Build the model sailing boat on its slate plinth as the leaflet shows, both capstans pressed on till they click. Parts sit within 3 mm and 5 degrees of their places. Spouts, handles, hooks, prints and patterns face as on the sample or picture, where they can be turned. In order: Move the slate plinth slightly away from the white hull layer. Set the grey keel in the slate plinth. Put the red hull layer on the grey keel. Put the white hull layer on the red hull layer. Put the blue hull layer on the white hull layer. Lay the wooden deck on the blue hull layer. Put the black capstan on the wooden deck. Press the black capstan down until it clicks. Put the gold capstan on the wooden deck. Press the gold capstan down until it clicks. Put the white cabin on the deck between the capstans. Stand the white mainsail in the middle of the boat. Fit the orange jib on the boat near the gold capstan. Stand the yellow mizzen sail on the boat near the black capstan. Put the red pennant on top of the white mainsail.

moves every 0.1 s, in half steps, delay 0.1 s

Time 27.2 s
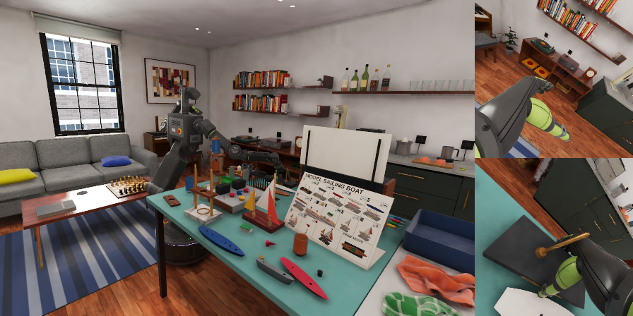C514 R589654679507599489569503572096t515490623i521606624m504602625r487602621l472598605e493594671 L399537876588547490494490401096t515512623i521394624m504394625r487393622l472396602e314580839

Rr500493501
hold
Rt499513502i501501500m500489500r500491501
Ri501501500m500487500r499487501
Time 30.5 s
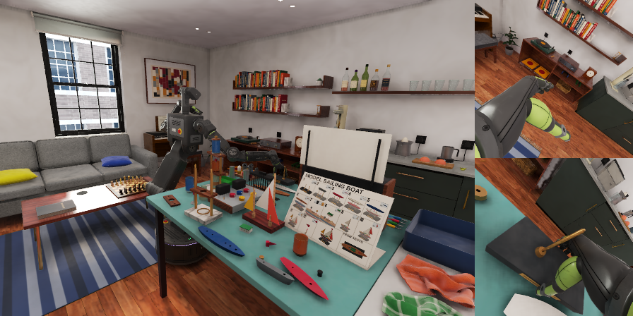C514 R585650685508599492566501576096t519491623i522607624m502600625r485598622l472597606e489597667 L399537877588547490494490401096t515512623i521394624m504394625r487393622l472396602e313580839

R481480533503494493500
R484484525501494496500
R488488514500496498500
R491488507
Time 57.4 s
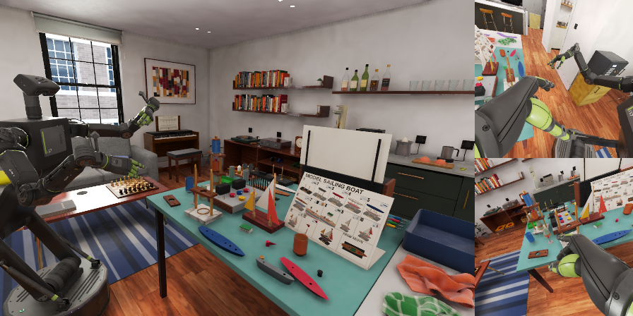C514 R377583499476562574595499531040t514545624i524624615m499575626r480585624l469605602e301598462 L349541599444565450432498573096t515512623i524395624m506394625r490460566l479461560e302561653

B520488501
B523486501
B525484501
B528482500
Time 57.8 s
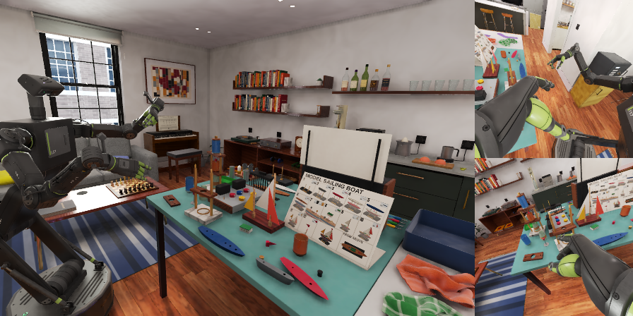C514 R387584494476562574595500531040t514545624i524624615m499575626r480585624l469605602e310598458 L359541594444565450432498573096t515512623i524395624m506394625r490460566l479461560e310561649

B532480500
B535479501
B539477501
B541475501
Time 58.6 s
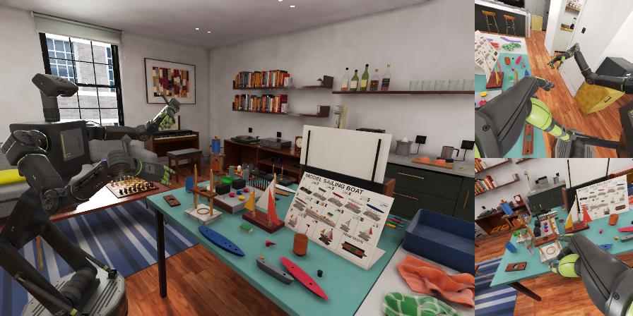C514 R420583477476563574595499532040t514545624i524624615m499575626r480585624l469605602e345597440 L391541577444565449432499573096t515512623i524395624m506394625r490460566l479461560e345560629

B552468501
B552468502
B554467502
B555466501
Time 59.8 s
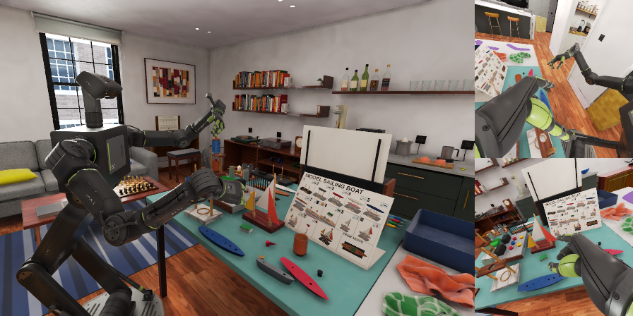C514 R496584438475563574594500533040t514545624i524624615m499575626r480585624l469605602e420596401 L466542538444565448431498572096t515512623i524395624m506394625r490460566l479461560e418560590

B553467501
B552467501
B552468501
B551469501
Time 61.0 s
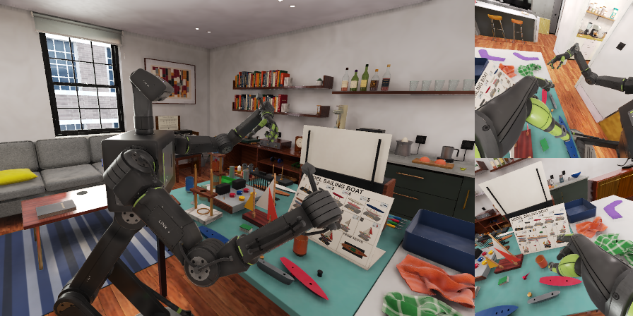C514 R560584406474562574594500534040t514545624i524624615m499575626r480585624l469605602e485597368 L529542505445565448430498571096t515512623i524395624m506394625r490460566l479461560e482560556

B528483500
B524485501
B521487501
B518489500
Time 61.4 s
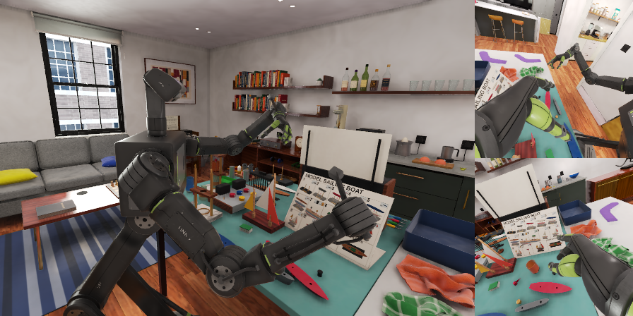C514 R573584400474562574594500534040t514545624i524624615m499575626r480585624l469605602e499596361 L542542499445565448430498571096t515512623i524395624m506394625r490460566l479461560e495560550

B515491500
B511493501
B507495500
B504498500
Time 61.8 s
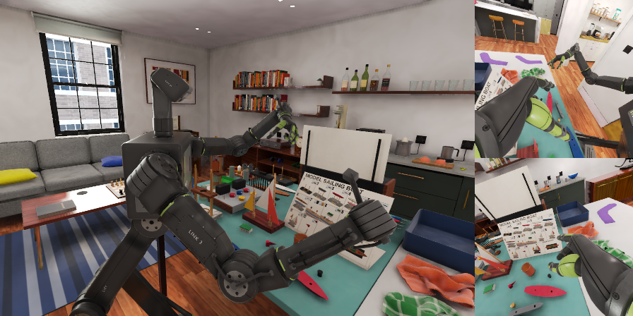C514 R579584397474562574594500534040t514545624i524624615m499575626r480585624l469605602e506596358 L548542496445565448430498571096t515512623i524395624m506394625r490460566l479461560e502560546

hold
hold
hold
hold
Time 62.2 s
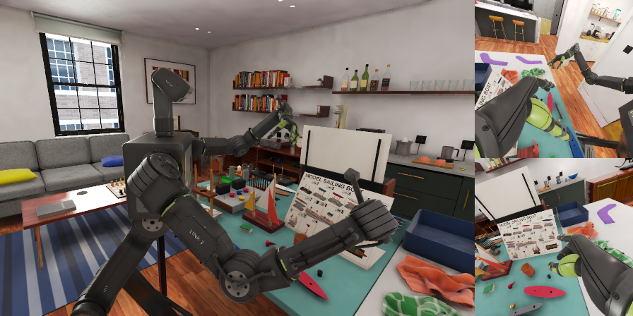C514 R579584397474563574594500534040t514545624i524624615m499575626r480585624l469605602e507597357 L548542496445565448430498571096t515512623i524395624m506394625r490460566l479461560e503560546

L500498498
hold
hold
hold
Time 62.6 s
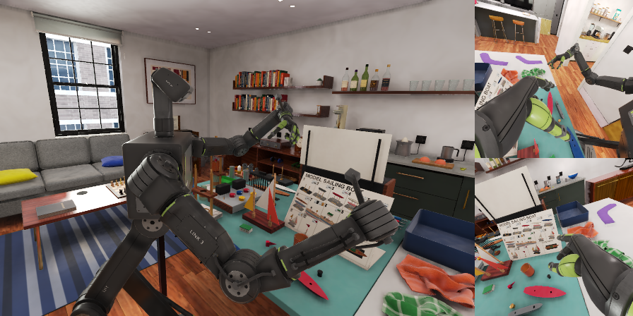C514 R580584397474562574594500534040t514545624i524624615m499575626r480585624l469605602e507596357 L549542496445565448430498571096t515512623i524395624m506394625r490460566l479461560e503560546

L495506495500504498500t500495501i500507501m500506500
L494518487499508494500t500488501i500515501m500512500e498506502
L494536473500516488500t500488501i500514501m500512500e498512500
L492552463500522484500t500487500i500511500m500512500e505524491
L489562453499528482500t500488500i500511500m500512500
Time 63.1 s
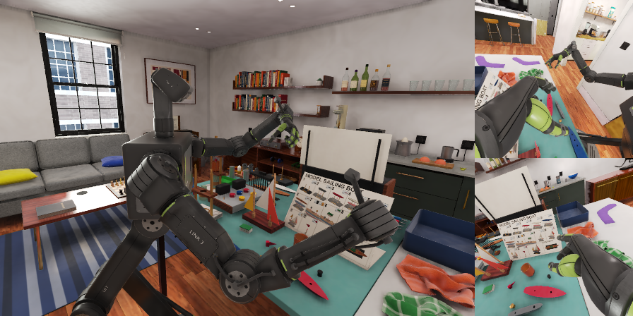C514 R580584397474562574594500534040t514545624i524624615m499575626r480585624l469605602e507596357 L548546493445568451435501576081t515502624i524408626m506404625r490460566l479461560e502562546

L488570449501530480500t500487500i500511500m500512500
L488568449501530480500t500487500i500511500m500512500
L486570450499532480500t500488500i500510500m500512500
L486570450499532478500t500491500i500505500m500505500
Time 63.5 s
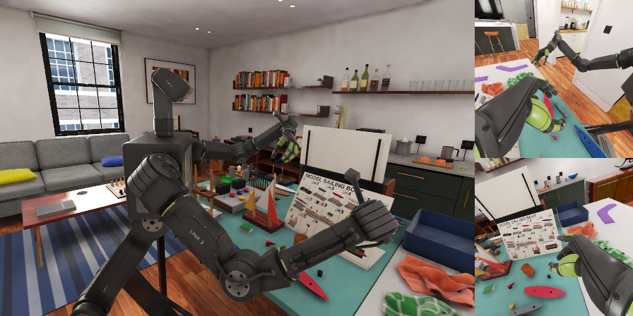C514 R580584397474562574594500534040t514545624i524624615m499575626r480585624l469605602e507596357 L546561483446576464454509588053t515488624i524421626m506418625r490460566l479461560e504570541

L486570450501530478500t500498500i500504500m500505500
L486572450501530478500t500498500m500503500
L486572450499532480500t500497499i500504499m500503499
L486570452499532480500t500498500i500501500m500502500
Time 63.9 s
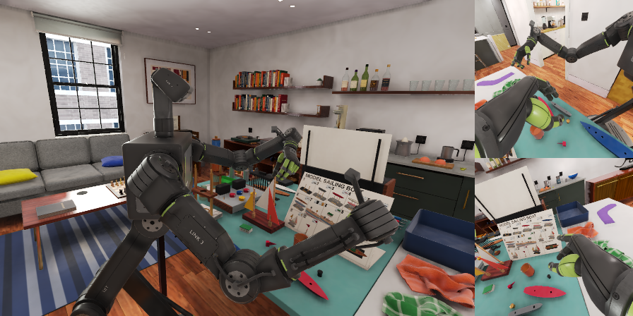C514 R580584397474562574594500534040t514545624i524624615m499575626r480585624l469605602e507596357 L544578472452584476478515596039t515480624i524427626m506426625r490460566l479461560e505579535

L486570452501530478500t500495499i500503499m500503499r500500499l500500499
L486570450501530478500t500502500i500499500m501499500r500499500l501500500
L486568452499530480500t500501500m501499500
L486570452499532480500r500500501e505518465
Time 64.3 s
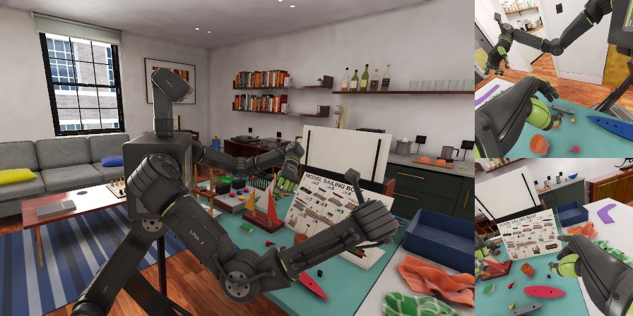C514 R580584397474562574594500534040t514545624i524624615m499575626r480585624l469605602e507596357 L542594462461591487504516599032t515477624i524430625m506429625r490460565l479461559e506585527

L486572452501532478500
L487570453501530478500
L484572452499530478500e503514467
L484570452499530478500e508504470
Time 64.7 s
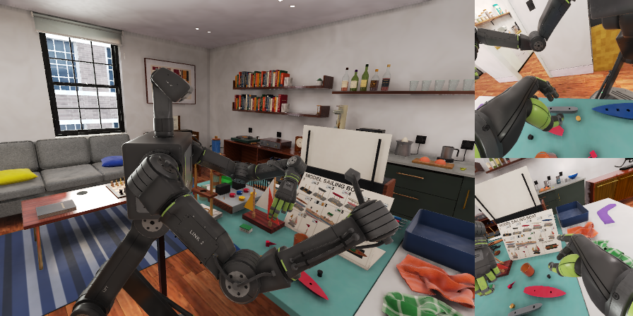C514 R580584397474562574594500534040t514545624i524624615m499575626r480585624l469605602e507596357 L540610451473596495530513595036t515479624i524428625m507427625r490460566l479461560e507590519

L485570454499532478500e505508467
L485572454499532478500
L485572454499530480500
L487570457499526482500
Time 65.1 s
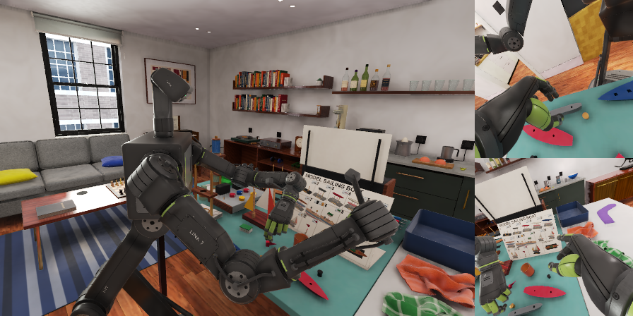C514 R580584397474562574594500534040t514545624i524624615m499575626r480585624l469605602e507596357 L538626441488599499553507584036t515479624i524428625m507427625r490460566l479461560e507592512

L489566467500522484500
L493550483500512490500
L495532497
L498516502
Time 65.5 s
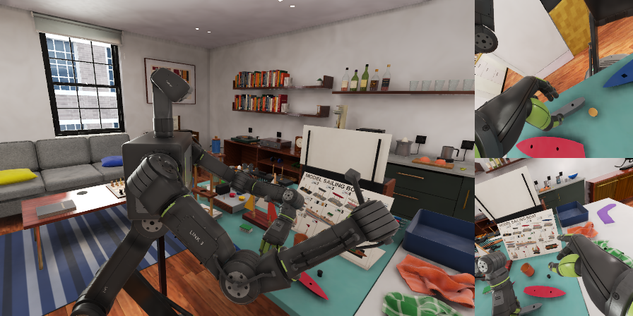C514 R580584396474562574594500534040t514545624i524624615m499575626r480585624l469605602e507596357 L536641433499600500566500575036t515479624i524428625m507427625r490460566l479461560e506596504

hold
hold
hold
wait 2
L496494501
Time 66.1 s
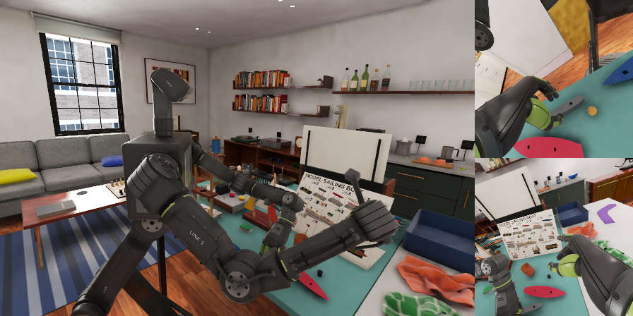C514 R580584397474562574594500534040t514545624i524624615m499575626r480585624l469605602e507596357 L536643433499600500566500575036t515479624i524428625m507427625r490460566l479461560e506597504

L496492501
L496494501
hold
hold
L500506500
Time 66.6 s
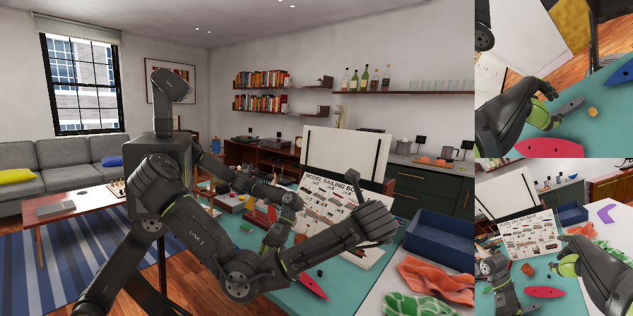C514 R580584397474562574594500534040t514545624i524624615m499575626r480585624l469605602e507596357 L536642433499600500566500575036t515479624i524428625m507427625r490460566l479461560e506597504

L504514497
L506526497
L504534499
L500532500
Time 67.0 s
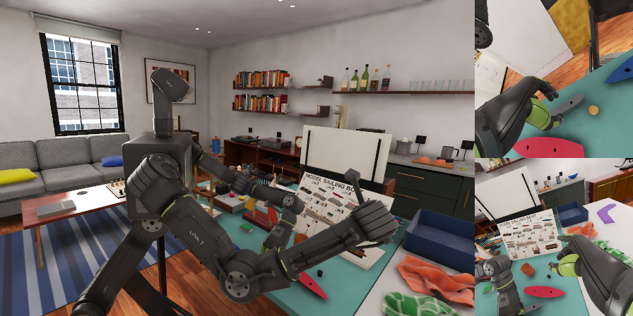C514 R580584397474562574594500534040t514545624i524624615m499575626r480585624l469605602e507596357 L537646432499600500566500575036t515479624i524428625m507427625r490460566l479461560e506597502

L498522500
hold
L498500502
hold
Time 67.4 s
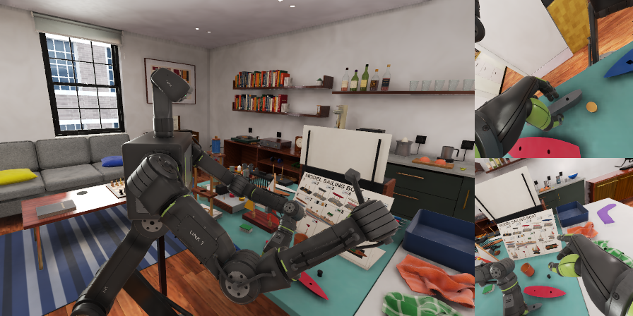C514 R580584397474562574594500534040t514545624i524624615m499575626r480585624l469605602e507596357 L537651432499600500566500575036t515479624i524428625m507427625r490460566l479461560e505599501

hold
Lt500492501i498504501m498504501
Li499504501m498505501
Lt500491501m498505500
Lt501489499i499506499m498507498
Lt502488498i499506499m499507498
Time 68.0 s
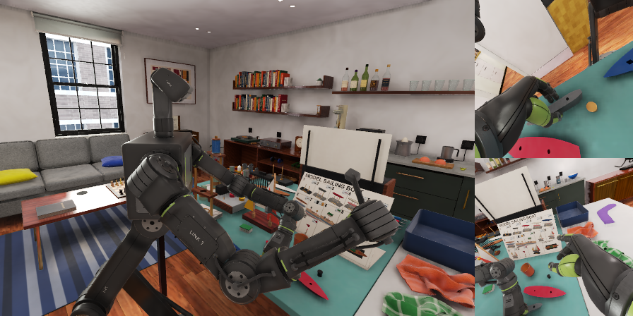C514 R580584397474562574594500534040t514545624i524624615m499575626r480585624l469605602e507596357 L537651432499600500566500575025t515471625i523432626m505432626r490460566l479461560e505599501

Lt502487498i499506499m500506499
Lt502486497i500506499m500506499
Lt501484495
Lt500484495m500507498
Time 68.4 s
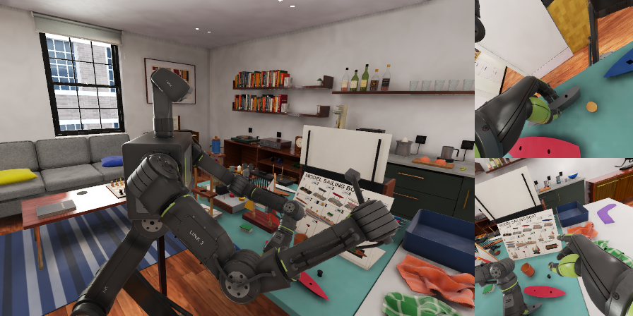C514 R580584397474562574594500534040t514545624i524624615m499575626r480585624l469605602e507596357 L537651432499600500566500575015t517465625i522434626m504435625r490460566l479461560e505599501

Lt499484495
Lt498483495
hold
hold
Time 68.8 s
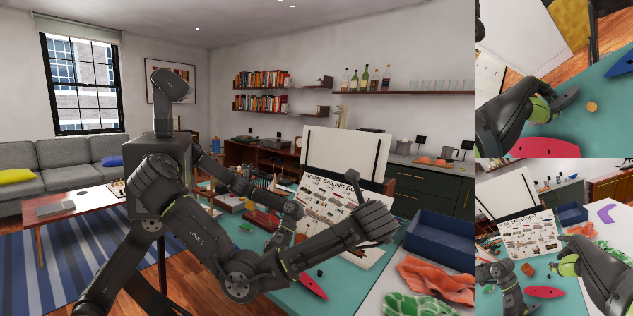C514 R580584397474562574594500534040t514545624i524624615m499575626r480585624l469605602e507596357 L537651432499600500566500575015t516464625i522433626m503435626r490460566l479461560e505599501

hold
Rt500499500i500499500
Rt500487503i500495503m500505501r500496500l503499500
Rt501472504i500489506m502515501r505476490l505480507
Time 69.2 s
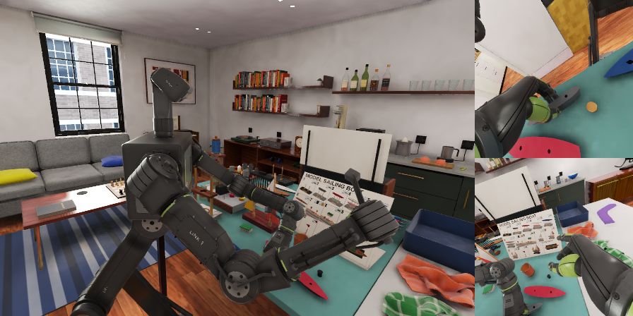C514 R580584397474562574594500534040t514544624i523623616m499575626r480585624l469605602e507596357 L537651432499600500566500575015t516464625i522433626m503435626r490460566l479461560e505599501

Rt501456501i501489506m503524500r509457467l509449499
Rt502456497i501491505m504525499r508461448l510437473
Ri500491504m505518498r504479457l506456455
Rt500483496m505509499r501496477l503484459
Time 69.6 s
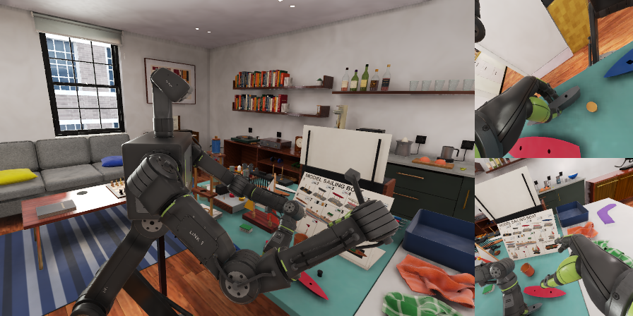C514 R580584397474562574594500534093t515499626i524612622m502601627r490540583l477545592e507596357 L537651432499600500566500575015t516464625i522433626m503435626r490460566l479461560e505599501

Rm503503499l500499480
Rr500501495l501500494
R497502505498500498500t500514501i500489501m500488500l501500497 L498492502
R493510509493498497500t500516501i500488501 L498482502
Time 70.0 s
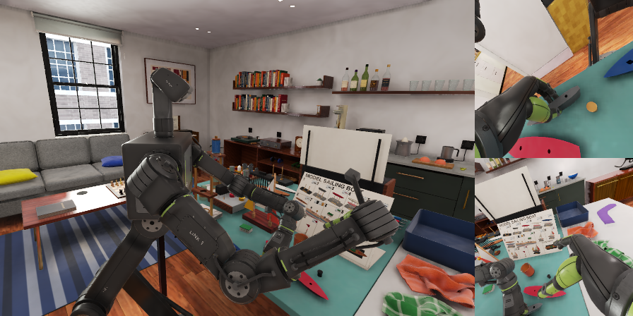C514 R580584397474563574594500534096t515489623i524605624m506606625r490540568l479539561e507596357 L537651432499600500566500575015t515464625i522433626m503435626r490460566l479461560e505599501

R489524520489498494500i500487500m500488500 L498460502
R483540531482496491500t500509500i500489500m500489500r500500499 L499434506500498500500
R478554542474494488500t500505500i500495500m500495500 L508420523500492500500e517470530
R475564546470494487500i500495500m500495500 L520416550500486500500
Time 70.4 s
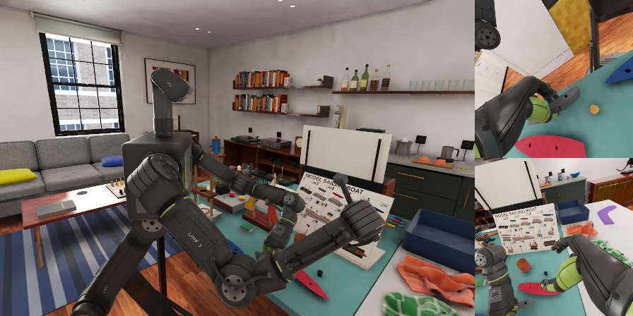C514 R578592401476571566593498536068t515506624i524588625m506590626r490540566l479539559e505600358 L538641433499600500565500576015t515464625i522433626m503435626r490460566l479461560e506597503

R473570551469494485500t500503500i500499500m500499500 L529420568500480500500
R472572551469494483500t500508500i500497500m500497500r500500498l500500499 L531422572500478500500
R473572549467494483500t500502500i500499500m500499500r500500499l500500501 L531422572500478502500
R473572549467494485500t500498500m500498500r500501500l500500501 L531422570500476502500
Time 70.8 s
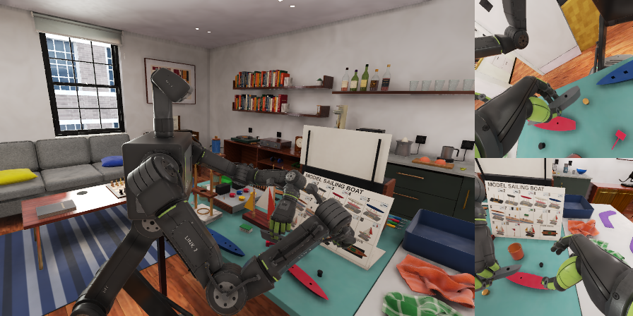C514 R572608411483587546591496541060t515512625i524585626m506587626r490540565l479539559e499607359 L544624447500600500553500585015t515464625i522433626m503435626r490460566l479461560e508590515

R473572549469494485500r500500501l500500501 L531424570500476500500
R473572549469494485500 L531424572500478500500
R471572549469494485500 L531422572500478500500
R471574549467494485500 L531422572502478500500
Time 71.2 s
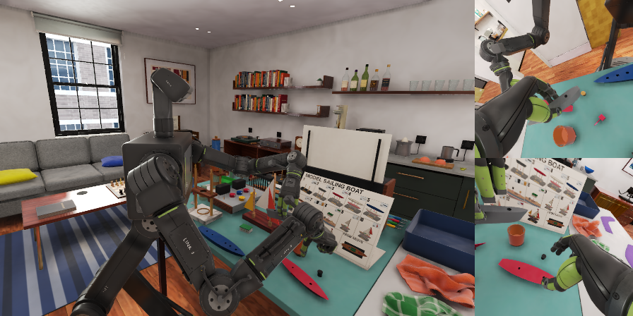C514 R568625420492597523589497546062t515509625i524585625m506586626r490540566l479539560e493613362 L552607463499600499537501593015t515464625i522433626m503435626r490460566l479461560e508583525

R475572544471494484500 L529424572502478500500
R480570538476494488500 L531422572500476500500
R486558525485496492500 L531424570500476500500e502448526
R491540509 L531424570502478500500e501444522
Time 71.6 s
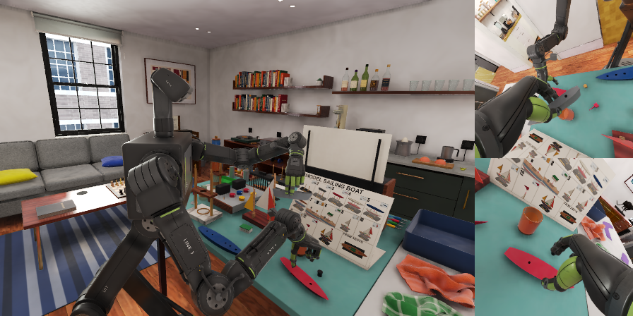C514 R563641429501600503586498550062t515508625i524585625m506586626r490540566l479539560e489618366 L559590478499600499520501598015t515464625i522433626m503435626r490460566l479461560e508574532

R496522501498500498500 L531422570502478500500e502442516
R498508498 L531422568500478500500
L531426566500478500500
L528430562502478500500
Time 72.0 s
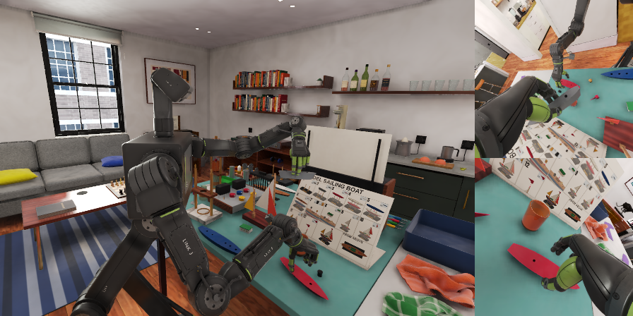C514 R563645429502600501586498550062t515508625i524585625m506586626r490540566l479539560e487620367 L566574494499600499503501600015t515464625i522433626m503435626r490460566l479461560e509562536

L522442549502484498500
L513460532502490498500
L506480515502494500500
L501492504
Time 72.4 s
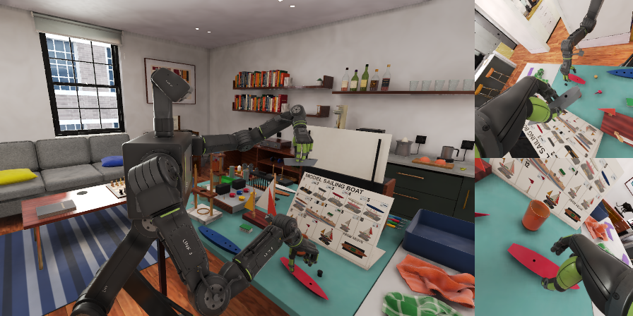C514 R563645429502600501586498550062t515508625i524585625m506586626r490540566l479539560e487620367 L571563504499600500493500600015t515464625i522433626m503435626r490460566l479461560e509552536

L498496498
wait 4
R497496496 L497498496
hold
L495498497
